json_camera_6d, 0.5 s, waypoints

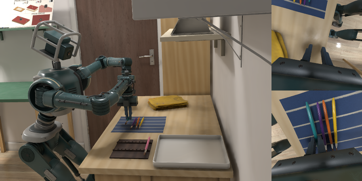R -40 153 1719, 7 97 24, 98 -2 -19, 9. L -60 23 1966, 1 100 -3, -98 1 18, 30. Base. Camera 591, -6 -97 -24
{"right": {"position": [-0.040, 0.153, 1.719], "rotation": [0.175, -0.247, 0.953, 0.982, -0.021, -0.186], "gripper": 0.009}, "left": {"position": [-0.060, 0.023, 1.966], "rotation": [-0.182, -0.024, -0.983, -0.983, 0.010, 0.182], "gripper": 0.030}, "base": [0.000, 0.000, 0.000]}

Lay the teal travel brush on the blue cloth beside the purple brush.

{"right": {"position": [-0.038, 0.177, 1.724], "rotation": [0.173, -0.245, 0.954, 0.983, -0.018, -0.182], "gripper": 0.019}, "left": {"position": [-0.060, 0.024, 1.965], "rotation": [-0.182, -0.024, -0.983, -0.983, 0.010, 0.182], "gripper": 0.030}, "base": [-0.001, 0.000, 0.000]}
